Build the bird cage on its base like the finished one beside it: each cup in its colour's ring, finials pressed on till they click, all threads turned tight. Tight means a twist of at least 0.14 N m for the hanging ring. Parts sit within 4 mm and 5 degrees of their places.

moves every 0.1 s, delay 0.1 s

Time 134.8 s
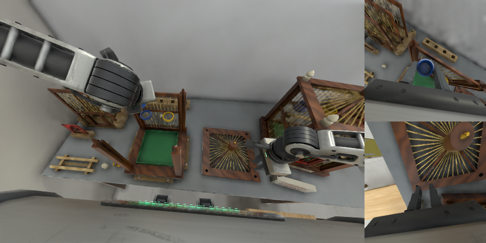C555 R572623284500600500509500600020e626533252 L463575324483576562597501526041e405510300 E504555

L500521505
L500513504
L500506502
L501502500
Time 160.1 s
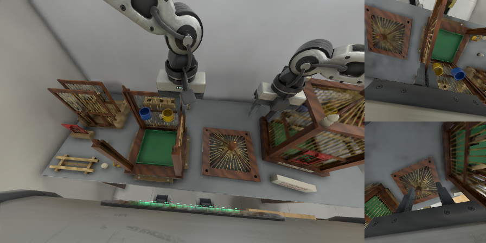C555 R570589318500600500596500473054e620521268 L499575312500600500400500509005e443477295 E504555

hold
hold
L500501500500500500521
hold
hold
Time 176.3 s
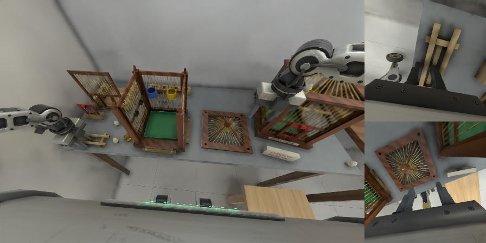C555 R570589318500600500596500473054e620521268 L385634313500600500509500600028e373532261 E504555

hold
L501500500500500500472
hold
hold
hold
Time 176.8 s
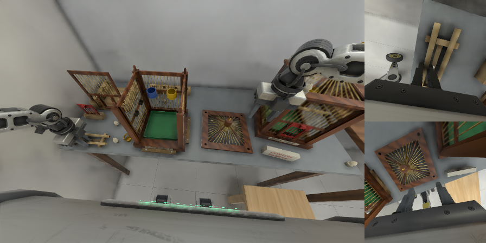C555 R570589318500600500596500473054e620521268 L386634314500600500509500600011e373532261 E504555

L500493499
L500480500
L501464502
L504450503
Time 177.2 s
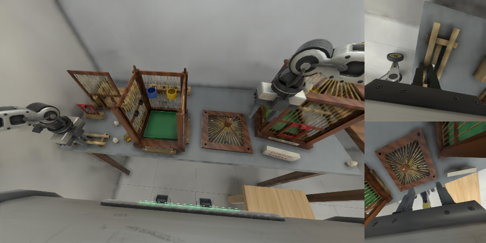C555 R570589318500600500596500473054e620521268 L386630313500600500509500600010e372531258 E504555

L508443503
L512441504
L517442506
L522443507
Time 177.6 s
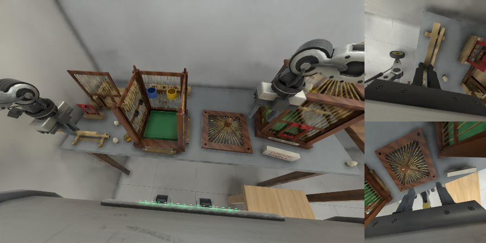C555 R570589318500600500596500473054e620521268 L389607315500600500509500600010e370528249 E504555

L528445509
L533448511
L536451512
L539454513e509485531
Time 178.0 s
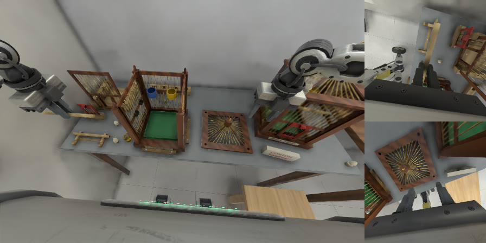C555 R570589318500600500596500473054e620521268 L400583319500600500509500600010e371526253 E504555

L543458515e511482535
L546462516e515480538
L549466516e519479539
L551469517e524478540
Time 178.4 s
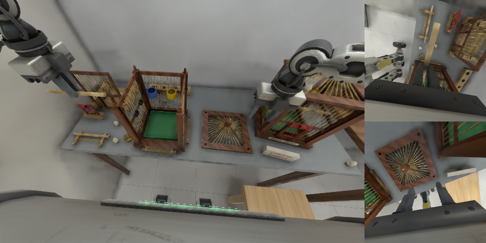C555 R570589318500600500596500473054e620521268 L419564325500600500509500600010e376519268 E504555

L553474518e529478540
L554478518
L556484519
L558490519
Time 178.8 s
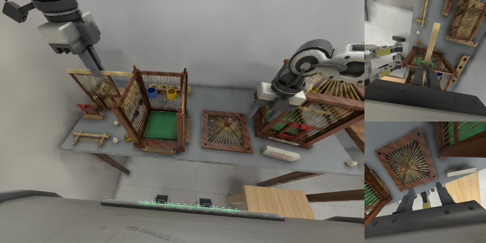C555 R570589318500600500596500473054e620521268 L441552332500600500509501600010e388509285 E504555

L557499519
L555510519
L547522516e537502523
L533532511e525508516
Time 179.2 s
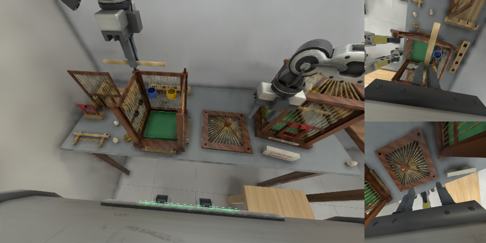C555 R570589318500600500596500473054e620521268 L466551341500600499509501600010e407506300 E504555

L517535506e512514510
L506531503e503514505
L501522501e498509501
L500513500
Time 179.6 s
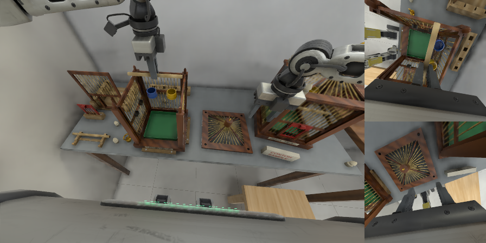C555 R570590318500600500596500473054e620521268 L476565344500600500509500600010e415510305 E504555

L499507500
L499504500
hold
hold
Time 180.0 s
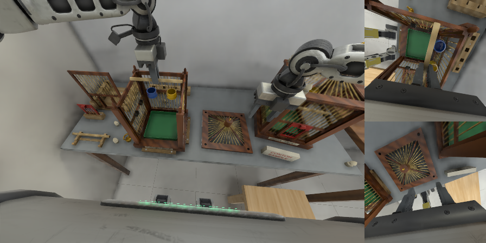C555 R570589318500600500596500473054e620521268 L476569344500600500509500600010e415512306 E504555

hold
L500503500
L500506501
L500512500
L500517500
